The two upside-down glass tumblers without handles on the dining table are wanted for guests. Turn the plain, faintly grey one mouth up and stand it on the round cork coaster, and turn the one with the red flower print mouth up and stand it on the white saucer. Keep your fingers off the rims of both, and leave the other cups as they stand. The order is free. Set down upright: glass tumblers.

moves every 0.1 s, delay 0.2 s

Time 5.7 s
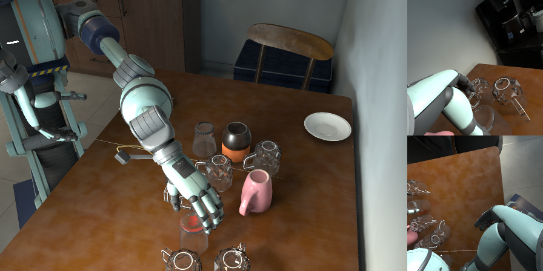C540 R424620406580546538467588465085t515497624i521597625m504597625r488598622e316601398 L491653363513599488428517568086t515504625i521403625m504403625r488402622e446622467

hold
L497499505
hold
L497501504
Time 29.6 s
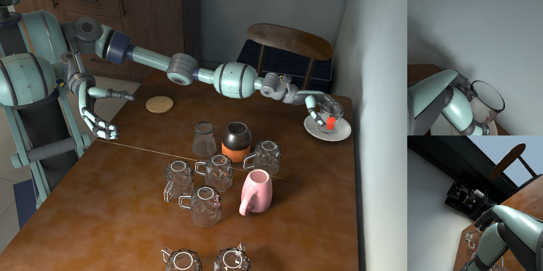C540 R449621412596513474472523407084t515497624i521596626m504596625r487597622e342605411 L598669471550544425416503446058t517493624i521420625m504420625r487423621e476652525

hold
hold
hold
R499499501 Lt499482499i500509499m500506499r501502500
L496499502t500496500i500502500m500502500r500501500
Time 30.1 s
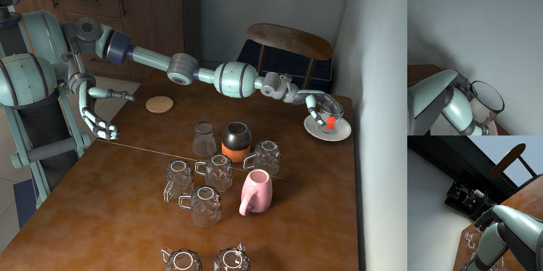C540 R449621412596513474472523407084t515497624i521596626m504596625r487597622e342605411 L599669471550544425416503446057t516493624i520420625m504420625r487423621e476652525

Lt500501500i500499500m500499500r500499500
hold
Li500499500m500499500r500499500
Lt499500500i500499500m500499500r500498500
Lt500503500i500496500m500496500r500496500
Lt500506500i500491500m500491500r500490500
Lt500505500i500492500m500492500r500490500
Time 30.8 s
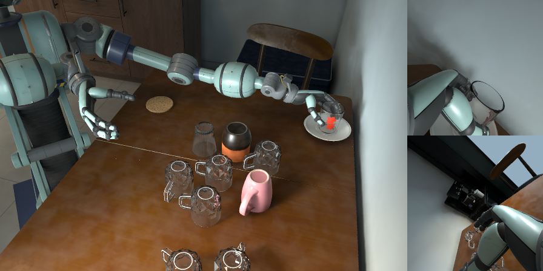C540 R449621412596513474472523407084t515497624i521596626m504596625r487597622e341605411 L599669471550544425416503446063t516495624i521418625m504418626r487420621e476651525

Lt499501500
L495498504i500498500m500498500r500496500
L493496507502500501500t499502500i500495500m500495500r500494500
L491493512504500502500t500506500i500492500m500492500r500491500
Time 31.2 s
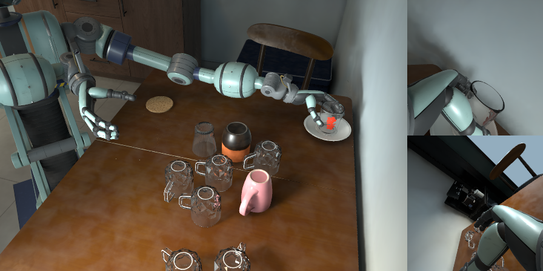C540 R449621412596513474472523407084t515497624i521596626m504596625r487597622e341605411 L599669471550544425416503446075t515500624i521410625m504410626r487410622e476652525

L489488516506500504500t500505500
L487484517509499505500
L487480517511499507500
L488481516511500508500
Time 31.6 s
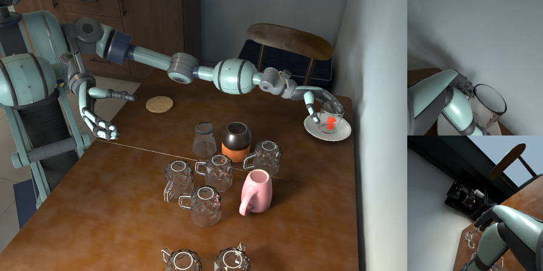C540 R449621412596513474472523407084t515497624i521596626m504596625r487597622e341605411 L596666475548551429416503446088t515505624i521402625m504402626r487401622e476653533

L491484513509500506500
L493489509507500504500
hold
L497498503
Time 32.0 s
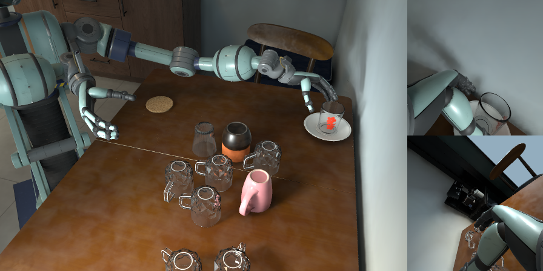C540 R449621412596513474472523407084t515497624i521596626m504596625r487597622e341605411 L592660481543564437416503446088t515505624i521401625m504402626r487401622e477650536

hold
hold
hold
hold
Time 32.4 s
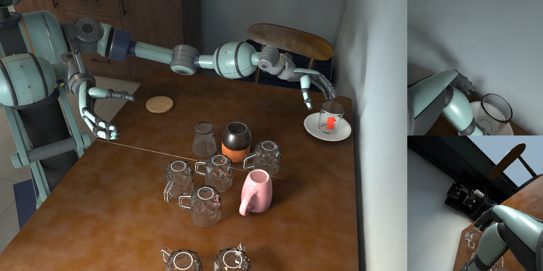C540 R449621412596513474472523407084t515497624i521596626m504596625r487597622e341605411 L592659481542567439416504446088t515505624i521401625m504402626r487401622e478649536

hold
L498501502
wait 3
L498499502
R499495501e500500499 L498495502e501493488
R499488501e500494499 L498489502e501486488
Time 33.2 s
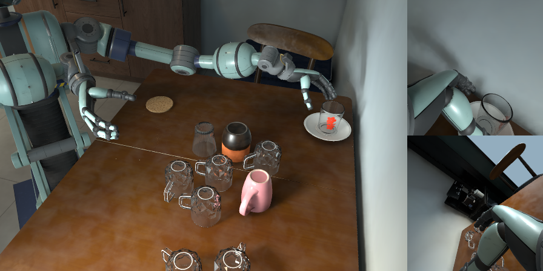C540 R449621412596513474472523407084t515497624i521596626m504596625r487597622e341605411 L592659481542567439416504446088t515505624i521401625m504402626r487401622e478649536

R499481501e500487499 L497481503e500479489
R499476502e500482499 L497476503e500475488
R499472502e500479499 L498472502e501473487
R499473502e500481499 L498474502e501474487
